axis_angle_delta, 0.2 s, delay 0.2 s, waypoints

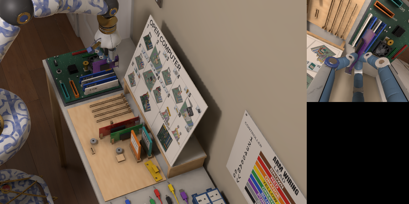R 550 90 177, 1 1 -100, 1 100 1, 0, tips 0 -8 146, 5 4 146, -5 4 146. Base. Camera 121 -1083 1516, 29 55 -78, 91 -40 6

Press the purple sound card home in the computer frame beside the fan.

position: 0.0 5.1 0.6; rotation: 0.97 0.13 -0.20 0.8; gripper: 3.2; thumb: 0.0 2.5 -1.7; index: -2.9 -1.8 -2.7; middle: 2.8 -1.8 -2.7
base: 0.0 0.0 0.0
